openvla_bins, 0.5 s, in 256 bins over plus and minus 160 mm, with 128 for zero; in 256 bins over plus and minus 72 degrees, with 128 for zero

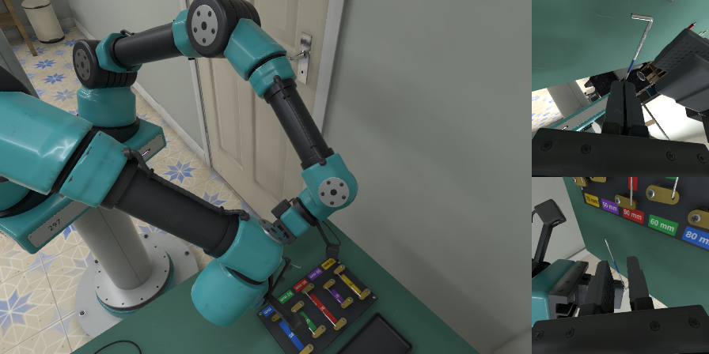R 24 183 631, 42 12 90, -48 87 11, 18. L 3 143 676, -72 66 22, -24 5 -97, 1. Camera 657, 1 -70 -71

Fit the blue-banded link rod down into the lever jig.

128 128 128 128 128 128 50 126 129 125 125 125 129 0
